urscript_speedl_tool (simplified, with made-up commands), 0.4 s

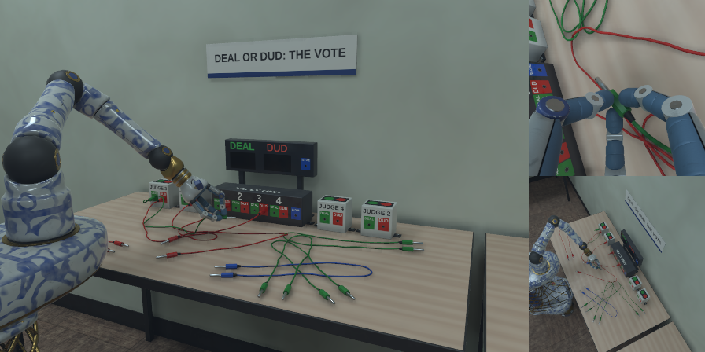R -145 406 1298, 69 73 -3, -73 69 2, 10, tips 0 -12 145, 12 4 144, -13 4 144. Base. Camera 489, 0 21 98, 100 2 0

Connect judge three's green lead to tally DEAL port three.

speedl(in_tool([-0.125, -0.058, 0.062, 0.06, -1.00, -1.04]), a=5)
rq_move(255)
set_thumb([0.000, 0.000, 0.000])
set_index([0.000, 0.000, 0.000])
set_middle([0.000, 0.003, -0.001])
set_base([0.000, 0.000, 0.000])
